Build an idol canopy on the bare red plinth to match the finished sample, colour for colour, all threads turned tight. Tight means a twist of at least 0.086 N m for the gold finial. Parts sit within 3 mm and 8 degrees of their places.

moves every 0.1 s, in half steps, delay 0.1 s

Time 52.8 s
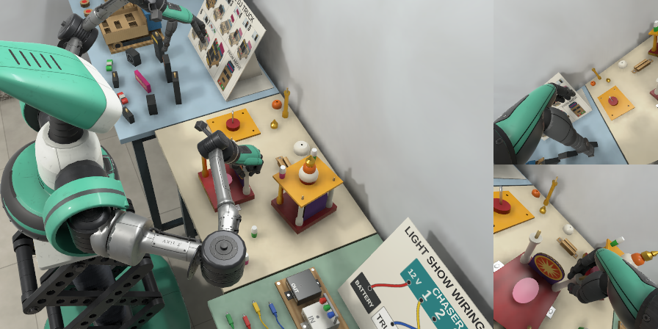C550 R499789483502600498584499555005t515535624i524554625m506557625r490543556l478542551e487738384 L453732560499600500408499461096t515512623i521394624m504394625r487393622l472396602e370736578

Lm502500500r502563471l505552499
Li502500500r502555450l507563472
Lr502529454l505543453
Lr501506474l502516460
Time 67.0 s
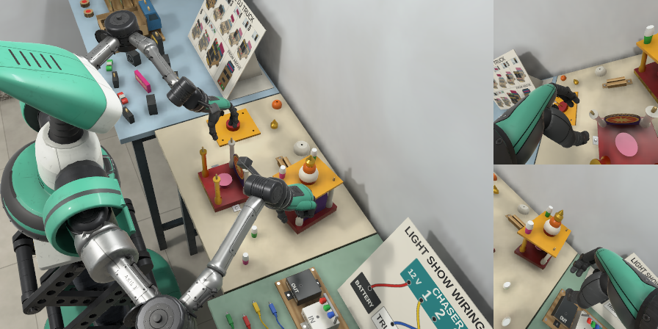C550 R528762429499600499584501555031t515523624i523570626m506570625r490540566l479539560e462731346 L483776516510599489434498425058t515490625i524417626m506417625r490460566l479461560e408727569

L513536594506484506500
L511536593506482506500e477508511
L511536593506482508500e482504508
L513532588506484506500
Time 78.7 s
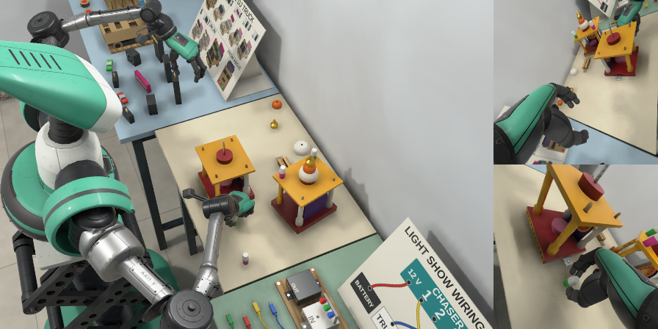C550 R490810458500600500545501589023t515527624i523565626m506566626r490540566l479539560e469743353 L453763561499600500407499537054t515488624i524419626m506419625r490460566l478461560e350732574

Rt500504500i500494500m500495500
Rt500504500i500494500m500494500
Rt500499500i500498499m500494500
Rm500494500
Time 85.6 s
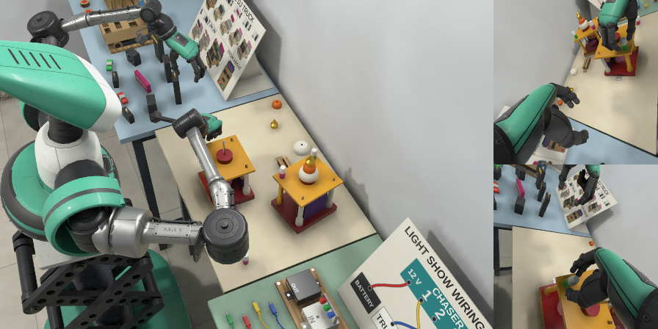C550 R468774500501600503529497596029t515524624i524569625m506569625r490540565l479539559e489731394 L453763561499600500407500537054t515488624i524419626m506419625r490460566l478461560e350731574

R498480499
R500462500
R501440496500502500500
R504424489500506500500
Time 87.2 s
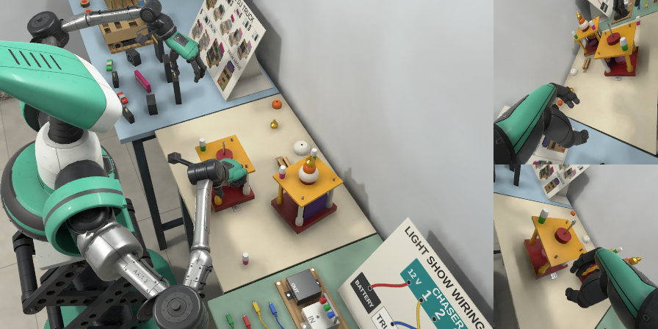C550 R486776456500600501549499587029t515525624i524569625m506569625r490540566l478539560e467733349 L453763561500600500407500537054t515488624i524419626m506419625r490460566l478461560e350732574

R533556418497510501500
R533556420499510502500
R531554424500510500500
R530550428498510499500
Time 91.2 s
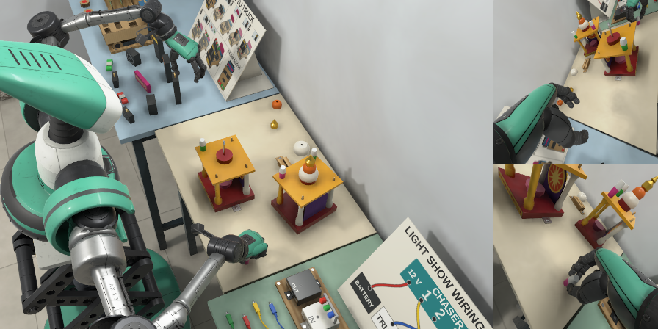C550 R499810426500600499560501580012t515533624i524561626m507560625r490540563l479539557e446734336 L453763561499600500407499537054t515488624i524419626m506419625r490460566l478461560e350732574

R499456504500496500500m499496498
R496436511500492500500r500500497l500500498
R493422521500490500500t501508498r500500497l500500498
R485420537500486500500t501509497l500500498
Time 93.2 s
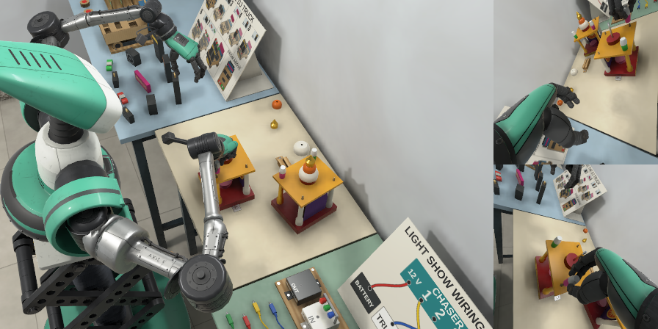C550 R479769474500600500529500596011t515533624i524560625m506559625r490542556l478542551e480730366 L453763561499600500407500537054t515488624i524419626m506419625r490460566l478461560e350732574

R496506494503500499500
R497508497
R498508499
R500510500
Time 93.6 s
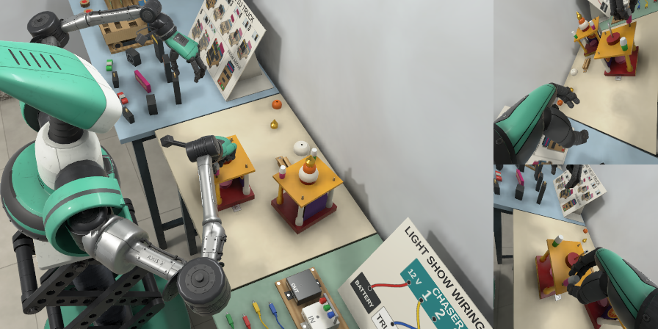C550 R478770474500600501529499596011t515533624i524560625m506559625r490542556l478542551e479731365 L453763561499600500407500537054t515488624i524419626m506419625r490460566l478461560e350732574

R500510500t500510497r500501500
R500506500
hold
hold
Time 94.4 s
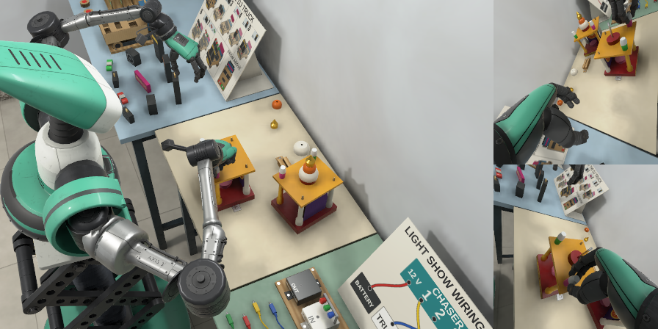C550 R478774474500600501529499596011t515533624i524560625m506559625r490543556l478542551e479732365 L453763561499600500407499537054t515488624i524419626m506419625r490460566l478461560e350732574

R500500500
hold
Rt500508498i499496499m500497499 L504502499498498499500t500503500i500498500m500497500
Rt500503500i500499500m500499500 L526510492496486499500t500504500i500496500m500495500
Rt500499500i500501500m500501500 L551522482494474498500t500504500
Rt500499500i500501500m500501500 L573532475491462497500
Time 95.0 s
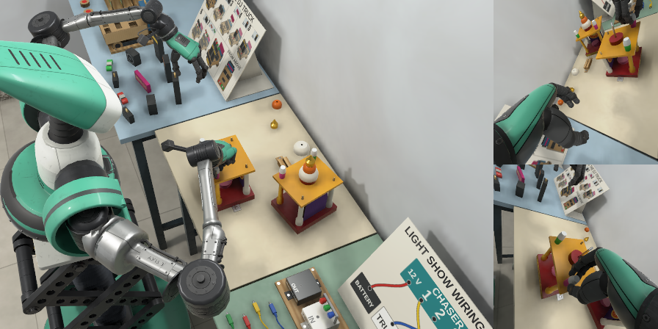C550 R478774474501600501529499596012t515533624i524561625m506559625r490543556l478542551e479732365 L455764560500600499405500532057t515490624i524417626m506417625r490460566l478461560e351732575

R502500501t500498500i500502500m500502500 L589538472489454494500
Rt500498500i500502500m500503500 L594540470489452494500e572494513
R500496500t500495500i500505500m500506500r500499501l500499501 L594542470489452494500e578496509
R500480500t500496500i500504500r500499504 L594540470490450492500
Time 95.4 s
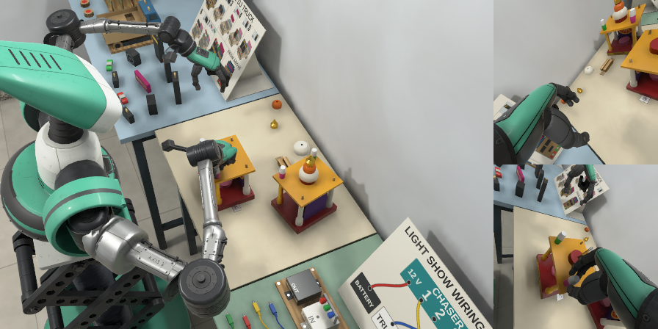C550 R479774474500600501529499596016t515531625i524563625m506562625r490543556l478542551e479732365 L473772554504600492400504501062t515492624i524415626m506414625r490460566l478461560e365731577

R501466496500502500500l501498505 L594542468488450492500
R514462479500510500500r500499507l501499503 L594540468488450492500
R527462459500520500500r500499505l501499506 L594540470490450492500
R536466441500528500500r500499505l500499504 L594540468490448492500
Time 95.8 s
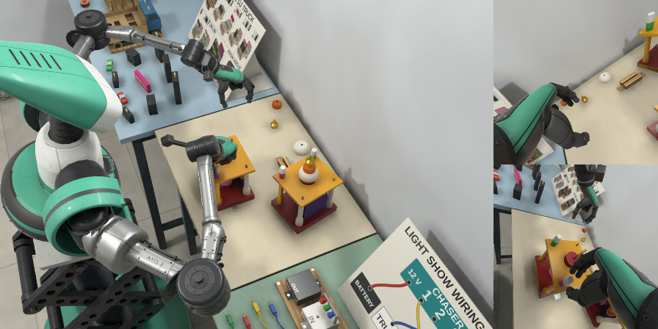C550 R480768472501600501532499595025t514527625i524567625m506567625r490541561l479540555e478730364 L494781548512598486407506465062t515492624i524415626m506414625r490460566l478461560e385733577

R544468431500532500500r500500502l500499504 L592540467490448492500
R547470428499534502500r500500502l500500502 L592540467490450492500e607520449
R547470428497536501500 L594542468489450494500
R547472428497536501500 L594542468489450494500
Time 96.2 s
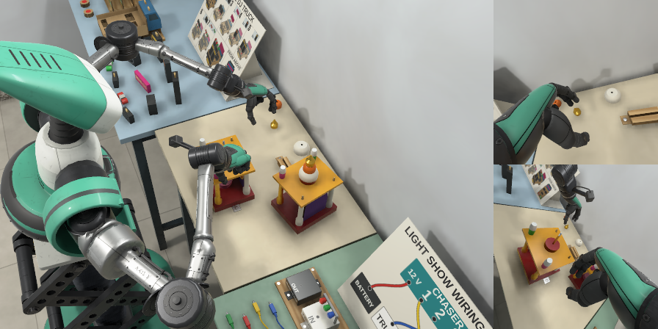C550 R489761458500600501553499585025t514527625i524567625m506567625r490541565l478539559e470729353 L515790541522596484427506432062t515492624i524415626m506414625r490460566l478461560e408737569

R545472427497536501500 L592540467490450492500
R545470427498536499500 L585538469492454493500
R545470427498534499500 L575534474491458495500
R547470428497534501500 L555530482493468495500
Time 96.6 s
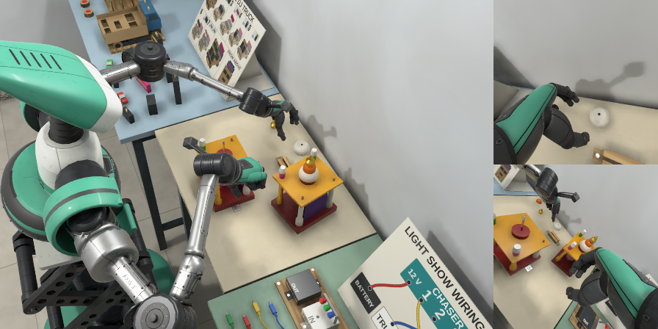C550 R500755442500600500575500567025t514527625i524567625m506567625r490541566l479539559e461729345 L535799534531594486455502411062t515492624i524415626m506414625r490460566l478461560e430744550

R546470431497534501500 L534526487497480497500
R540474436498532499500 L517514493499490497500
R535478444498528499500
R520486469500516500500 L499500502
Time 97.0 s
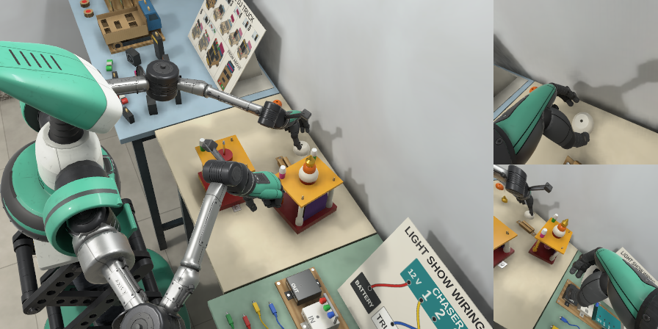C550 R510749426499600499589501546025t514527625i524567625m506567625r490541566l479539559e456729341 L544804531535593488471499404062t515492624i524415626m506414625r490460566l478461560e438747536

R505494491
hold
hold
R500500500 L498524499
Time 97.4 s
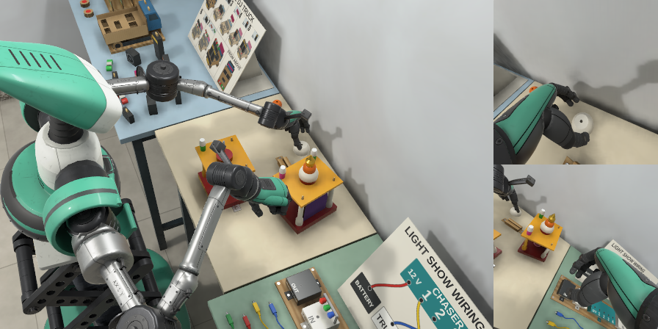C550 R512747422499600499592501539025t514527625i524567625m506567625r490541566l479539559e455729341 L544805531535593488471499404062t515492624i524415626m506414625r490460566l478461560e438747536

L498546499e503514486
L501550498e504516484
L501536498e503514486
L498522499
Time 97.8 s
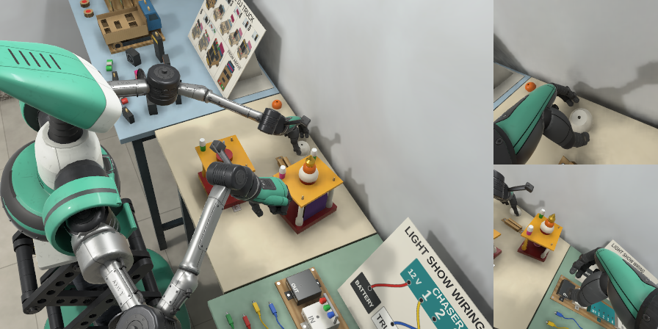C550 R512747422499600499592501539025t514527625i524567625m506567625r490541566l479539559e455729341 L544812531535593489471499404062t515492624i524415626m506414625r490460566l478461560e438749534

hold
hold
hold
L499506502m500499500
L499508502
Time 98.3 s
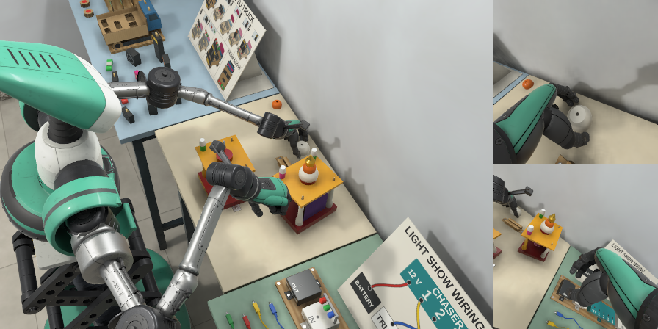C550 R512747422499600499592501539025t514527625i524567625m506567625r490541566l479539559e455729341 L544814531535593489471500404062t515492624i524415626m506414625r490460566l478461560e438751533

Lm500499501
hold
hold
Lt500494500i500504500m499505501
hold
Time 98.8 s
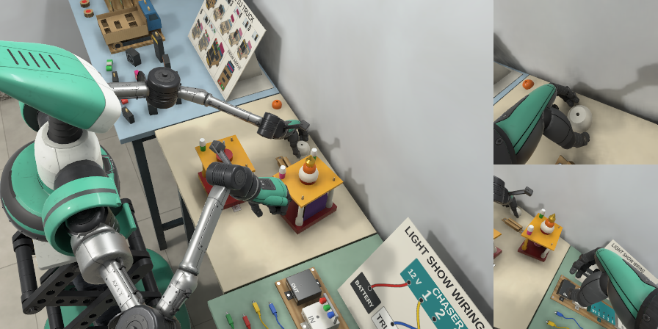C550 R512747422499600499592501539025t514527625i524567625m506567625r490541566l479539559e455729341 L543815531535593489471500404062t515492624i524415626m507415625r490460566l478461560e438751533

hold
Lt500495500i500504499m499505500
Li500505500
Lt500496500i500505500
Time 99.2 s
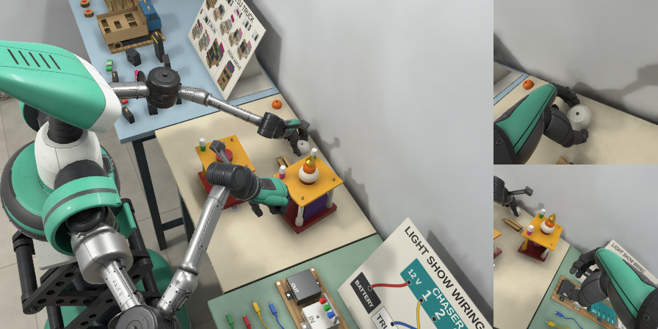C550 R512747422499600499592501539025t514527625i524567625m506567625r490541566l479539559e455729341 L544815532536593490471501404052t515486624i524420625m507417625r490460566l478461560e438751533

Lt500501500i500500501
Li500499500m500505500
hold
Li500501499m499500500
Lt500495500i500503499m499501500l500500499
Lt501491499i499505499m499503499r500500497l500500497
Lt501488499i499506500m499505500l501500497
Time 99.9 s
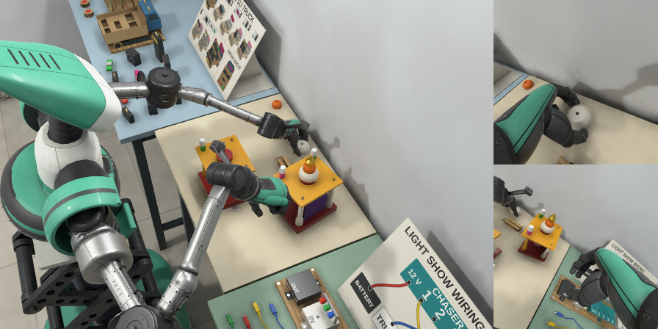C550 R512747422499600499592501539025t514527625i524567625m506567625r490541566l479539559e455729341 L544815532535593489471500404051t515486624i524421625m507418625r490460566l478461560e438751533

Lm499506500r500500497
L499494497497502501500i499508500m499506500r500500497l501499498
L495476496497506501500t500490499l501499498
L487452493500516500500i500509499r500500497l500500498
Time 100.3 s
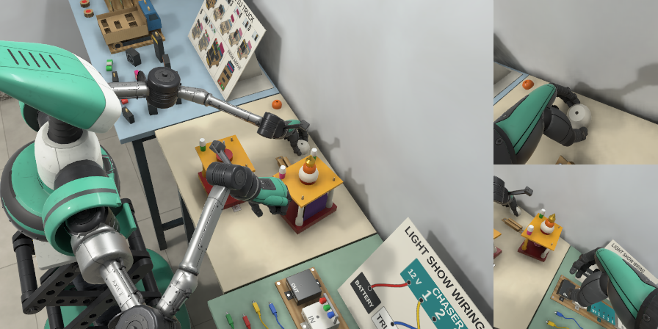C550 R512747422499600499592501539025t514527625i524567625m506567625r490541566l479539559e455729341 L543814531535593489470500405046t515483624i524422626m506420625r490460563l479460557e438751533

L472434484500528500500t500489498i500507499r500500497l500500498
L454428473500536500500
L441426464500542500500r500499497l500499498e448464581
L432430459498546499500e446462574
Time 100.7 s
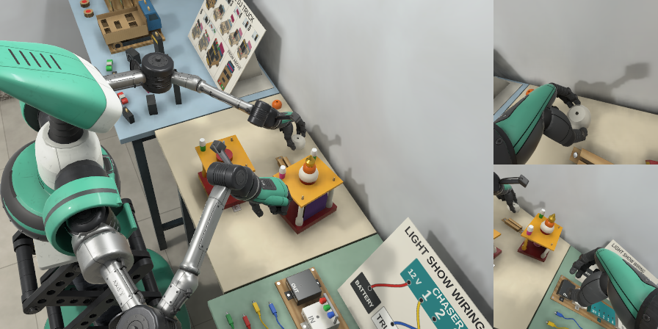C550 R512747422499600499592501539025t514527625i524567625m506567625r490541566l479539559e455729341 L538802527533593483453500412046t514483624i524423626m506421625r490460559l479460554e432746546

L429432455499546502500
L429430455499546502500i499506499r500499499l500499498
L429430455499546502500
L429432455500546500500e452470538
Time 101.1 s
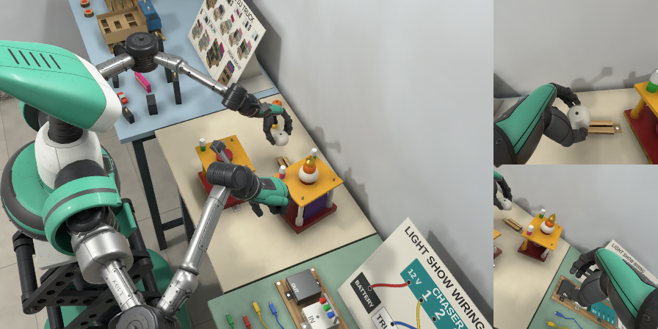C550 R512747422499600499592501539025t514527625i524567625m506567625r490541566l479539559e455729341 L523787518525593473427500432046t514483624i524423626m506421625r490459557l478459552e420738560

L430432454498546499500m501505499r499499499e454470533
L430432454499546502500e458474528
L430430454499548502500e462476523
L430430454499548502500e469478516
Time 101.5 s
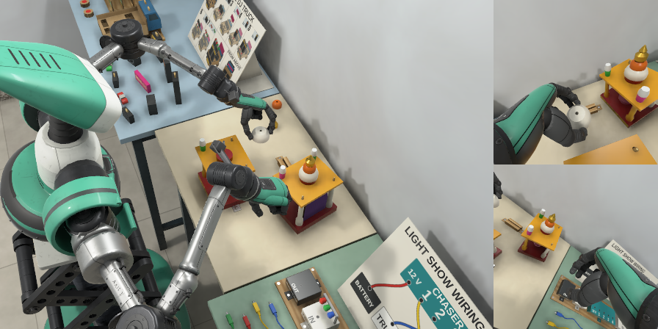C550 R512747422499600499592501539025t514527625i524567625m506567625r490541566l479539559e455729341 L507772507515593466408501460046t514483624i524423625m506421625r490458556l478458551e410733568

L430430454499546502500e472478513
L430438454500544500500e478482509
L433452455500542500500e483488507
L447480464499534502500
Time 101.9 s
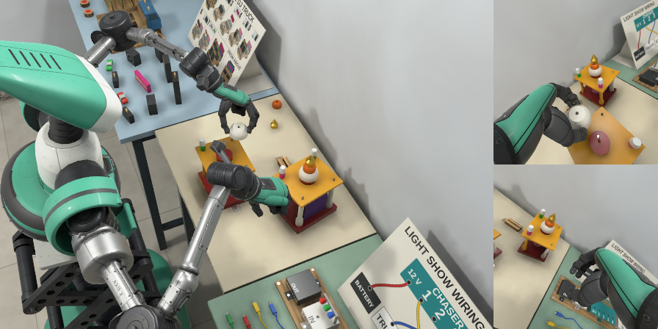C550 R512747422499600499592501539025t514527625i524567625m506567625r490541566l479539559e455729341 L492758497503593463400501493046t514483624i524423625m507421625r490458556l478458551e404728571

L469512480497522501500t502489499r500499500
L488524492497512501500
hold
L498502499
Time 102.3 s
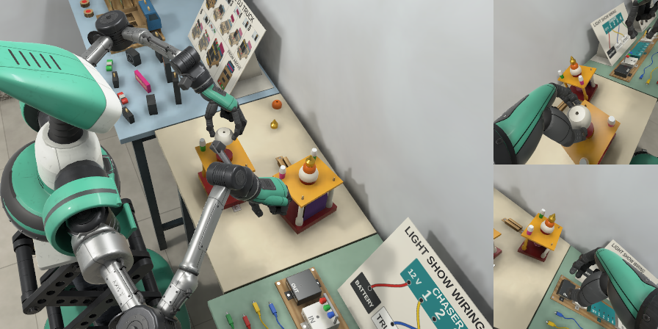C550 R512747422499600499592501539025t514527625i524567625m506567625r490541566l479539559e455729341 L484758492496593462401500511046t515483624i524423625m507421625r490458556l478458551e401729572

hold
hold
L498502499494500498500
L496504501491500497500
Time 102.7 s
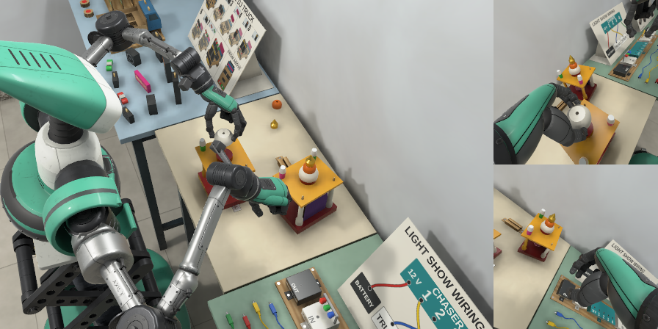C550 R512747422499600499592501539025t514527625i524567625m506567625r490541566l479539559e455729341 L484758492496592462401500511046t515483624i524423625m507421625r490457556l478458551e401730572

L496506501
L500506500
L500510500
L500510500
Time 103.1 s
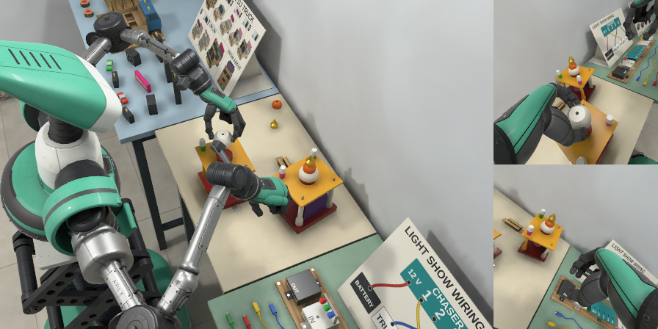C550 R512747422499600499592501539025t514527625i524567625m506567625r490541566l479539559e455729341 L483759492497591458401502511046t515483624i524423625m507421625r490457556l478458551e399731573

L500506500
hold
hold
L500520500
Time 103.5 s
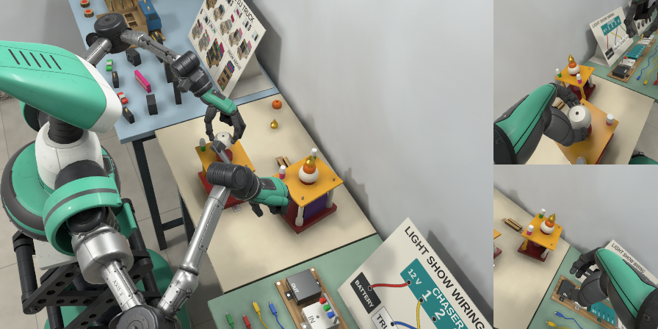C550 R512747422499600499592501539025t514527625i524567625m506567625r490541566l479539559e455729341 L483761492497591458401502511046t515483624i524423625m507421625r490457556l478458551e399732573

L500542500
L500550500498500499500
L500546500
L500536500
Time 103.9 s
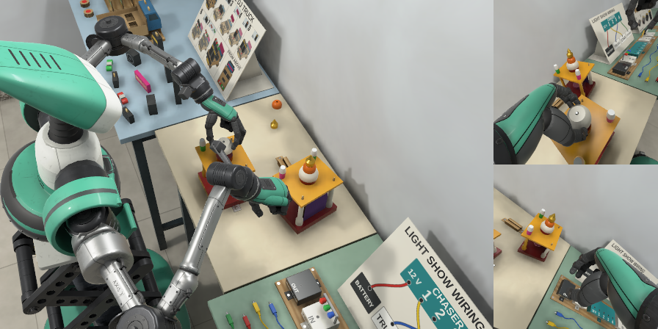C550 R512747422499600499592501539025t514527625i524567625m506567625r490541566l479539559e455729341 L483768492497591458401502511046t515483624i524423625m507421625r490457556l478458551e398735573

L500526500e501502498
L500514500
hold
hold
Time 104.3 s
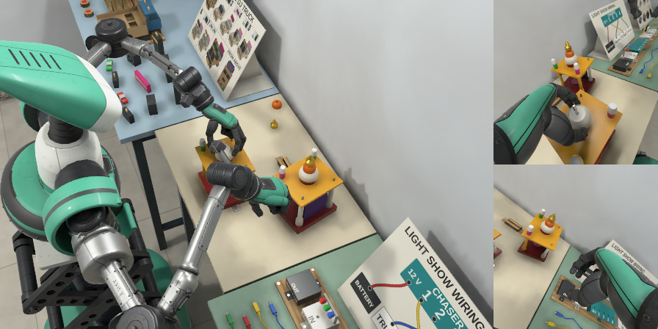C550 R512747422499600499592501539025t514527625i524567625m506567625r490541566l479539559e455729341 L483774492498591458401502511046t515483624i524423625m507421625r490457556l478458551e398737573

hold
Lt500494500i499503500m500502500
Lt499500500i500501500m500501500
Lt500501500i500499500m500499500
Lt500502500i500498500m500498500
Lt500502500i500497500m500497500
Lt500503500i500497500m500497500
Lt500506500i500494500m500495500r500501502l500501503
Lm500497500r500502506
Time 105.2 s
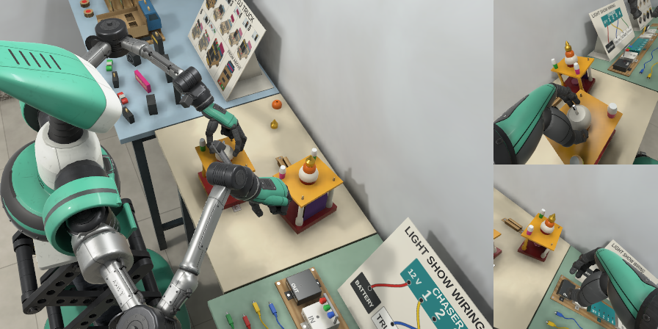C550 R512747422499600499592501539025t514527625i524567625m506567625r490541566l479539559e455729341 L483774492498591458401502511053t515487625i524420626m507417625r490457556l478458551e398737573

Lt500503500r500501505l501502506
Ll500501504
Lr500500502l500500503
Lr500500502l500500502
